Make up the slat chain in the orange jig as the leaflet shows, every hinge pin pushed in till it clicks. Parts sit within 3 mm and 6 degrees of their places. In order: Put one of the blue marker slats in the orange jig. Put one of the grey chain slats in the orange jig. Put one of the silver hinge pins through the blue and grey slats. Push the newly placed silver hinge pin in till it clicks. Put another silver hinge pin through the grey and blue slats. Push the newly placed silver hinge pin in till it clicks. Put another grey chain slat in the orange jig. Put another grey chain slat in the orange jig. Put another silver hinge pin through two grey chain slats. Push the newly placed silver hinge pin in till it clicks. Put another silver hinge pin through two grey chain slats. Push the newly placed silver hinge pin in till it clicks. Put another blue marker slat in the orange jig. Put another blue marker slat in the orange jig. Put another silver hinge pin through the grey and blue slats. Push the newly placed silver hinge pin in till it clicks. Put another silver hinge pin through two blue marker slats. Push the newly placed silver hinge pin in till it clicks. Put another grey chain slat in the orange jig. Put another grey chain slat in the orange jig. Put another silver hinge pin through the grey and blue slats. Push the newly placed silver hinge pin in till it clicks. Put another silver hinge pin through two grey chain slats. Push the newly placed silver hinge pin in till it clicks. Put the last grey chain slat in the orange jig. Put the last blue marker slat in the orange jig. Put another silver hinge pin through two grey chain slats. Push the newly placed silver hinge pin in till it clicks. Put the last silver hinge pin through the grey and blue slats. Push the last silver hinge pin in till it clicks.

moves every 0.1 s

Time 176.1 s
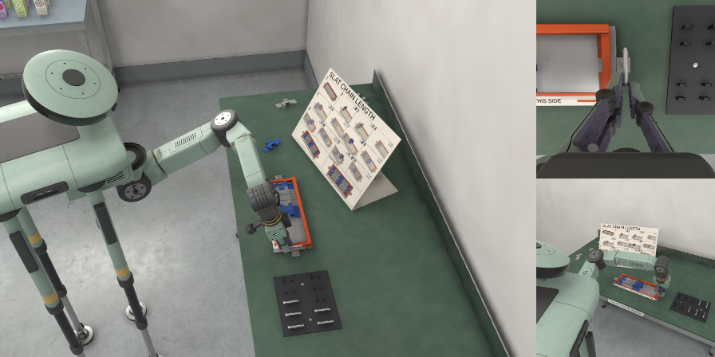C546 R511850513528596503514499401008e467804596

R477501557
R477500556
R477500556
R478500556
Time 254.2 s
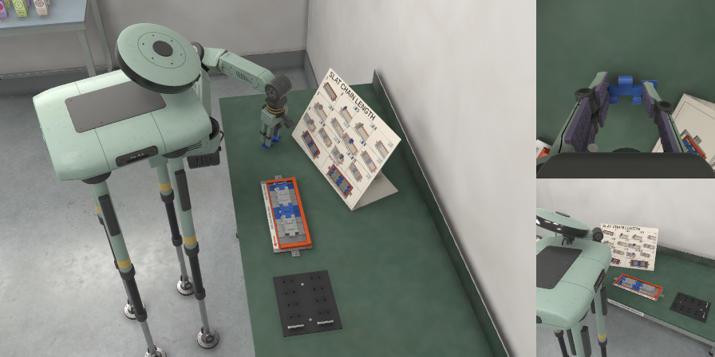C546 R501852639490599510570500571042e434799685

R502482488500512501500
R504490477501523501500
R506495466501533501500
R507499458501540500500
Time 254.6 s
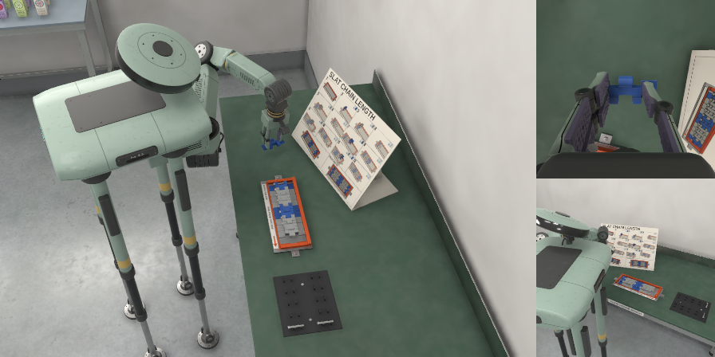C546 R503847627494599515592500539042e444797685

R507500455501543500500
R507500453501545500500
R507500452501545501500
R508501453501545500500
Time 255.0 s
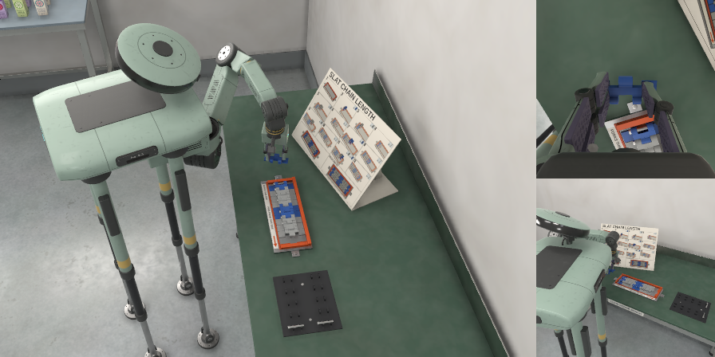C546 R506847607505598518596500473042e467797681

R508501453501546500500e552502479
R507500453500545500500
R508499451500545499500
R508500452500545499500
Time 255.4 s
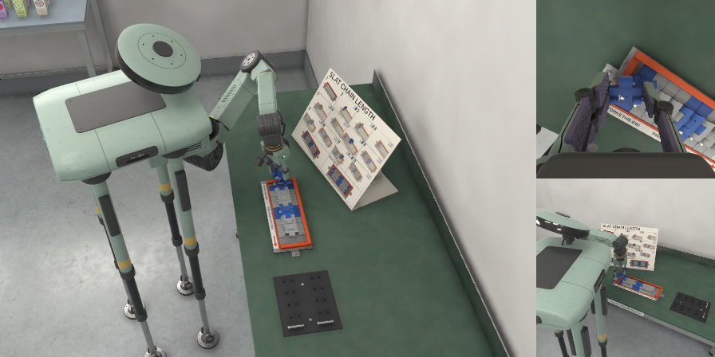C546 R509847587516598512559500419042e489798670

R507501453500545499500
R507500452500546498500
R507500453500545498500
R507500451499546499500
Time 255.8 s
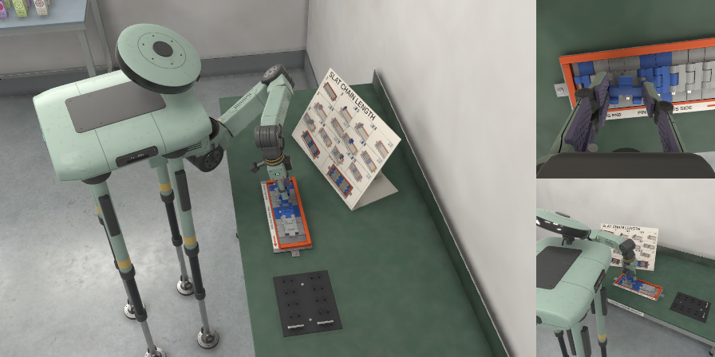C546 R512847566522598500495501400042e507803656

R507500452499545499500
R507500452499546498500
R507500452499546498500
R507500452498545499500
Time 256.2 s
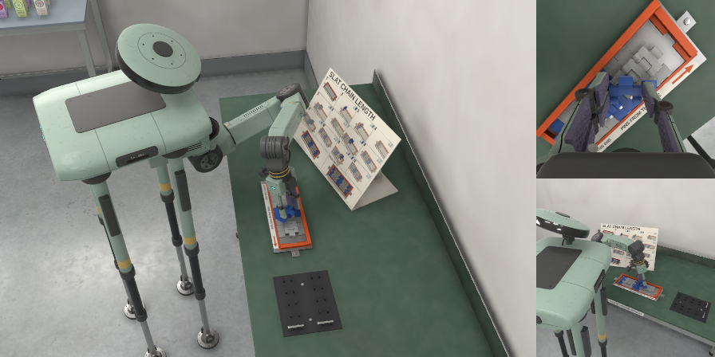C546 R515847545518597485433501426042e520812641

R507500453498545499500
R506500457498542499500
R505500461498537499500
R504501471499527499500
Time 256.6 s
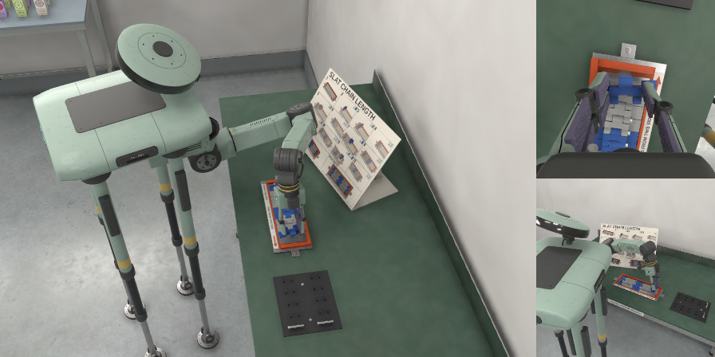C546 R517847527506597475403500475042e528820626

R503502483499516499500
R501508493499508500500
R500514499
R500513500
